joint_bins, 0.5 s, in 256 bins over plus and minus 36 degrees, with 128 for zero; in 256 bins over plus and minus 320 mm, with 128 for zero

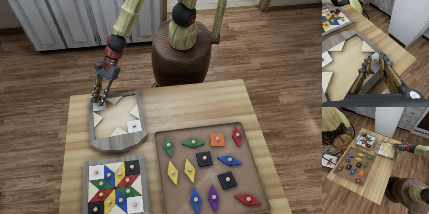R joints 41 -10 48 103 112 13 55, 537 -356 57, 66 -28 -70, -39 -92 1, 25. Torso joints 64. Base. Camera 1160 16 1025, -54 -7 -84, -11 99 -1

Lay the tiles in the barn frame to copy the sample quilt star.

104 108 124 140 128 133 130 77 128 128 128 128
